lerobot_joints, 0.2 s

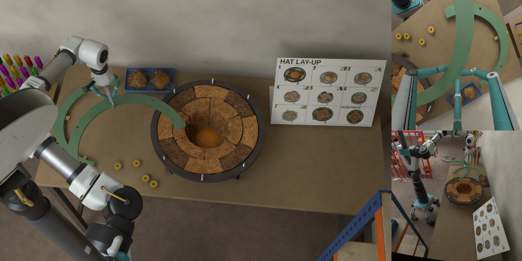R joints 117 10 97 91 -113 -79 -47, 308 -652 214, 0 -1 -100, 64 -77 0, 28, tips 0 -33 199, 10 10 196, -10 10 196. Torso joints 311. Base. Camera -336 156 1748, 17 -44 -88, -95 -31 -2
{"j1.pos": 117.0, "j2.pos": 10.0, "j3.pos": 96.9, "j4.pos": 90.7, "j5.pos": -112.9, "j6.pos": -78.8, "j7.pos": -47.2, "grip.pos": 16, "thumb_x.pos": 0.0, "thumb_y.pos": -33.4, "thumb_z.pos": 199.1, "index_x.pos": 10.2, "index_y.pos": 9.6, "index_z.pos": 195.7, "middle_x.pos": -10.4, "middle_y.pos": 9.6, "middle_z.pos": 195.6, "t1.pos": 310.5, "forward.pos": 0.0, "left.pos": 0.0, "turn_left.pos": 0.0}

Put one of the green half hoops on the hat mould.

{"j1.pos": 120.0, "j2.pos": 14.3, "j3.pos": 91.9, "j4.pos": 94.8, "j5.pos": -114.6, "j6.pos": -79.9, "j7.pos": -42.3, "grip.pos": 8, "thumb_x.pos": 0.0, "thumb_y.pos": 6.6, "thumb_z.pos": 185.1, "index_x.pos": 6.6, "index_y.pos": -16.5, "index_z.pos": 189.3, "middle_x.pos": -7.4, "middle_y.pos": -16.3, "middle_z.pos": 189.5, "t1.pos": 309.4, "forward.pos": 0.1, "left.pos": 0.0, "turn_left.pos": 0.0}
